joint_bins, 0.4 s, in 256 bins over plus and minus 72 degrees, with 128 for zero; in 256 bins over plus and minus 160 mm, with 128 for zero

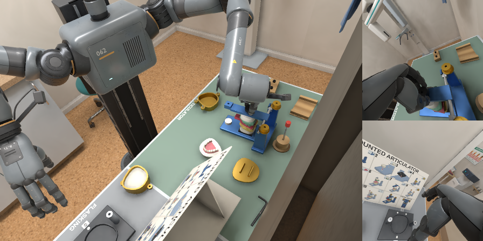R joints 45 131 -40 114 -67 53 -158, 469 -379 309, -1 0 -100, 98 -17 -1, 96, tips 17 -13 122, 29 106 123, 6 107 125, -18 107 121. L joints 95 54 -96 93 110 -111 -172, 536 233 139, -3 1 -100, 70 -71 -3, 21, tips 17 -28 123, 25 -65 123, 6 -66 124, -14 -43 56. Torso joints 662. Base. Camera 888 -260 766, -57 34 -75, 63 77 -14

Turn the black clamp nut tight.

128 128 128 128 128 128 128 255 128 128 128 128 128 128 128 128 128 128 128 128 128 128 129 126 130 127 131 24 126 152 137 129 116 132 128 115 133 128 128 128 128 128 128 128
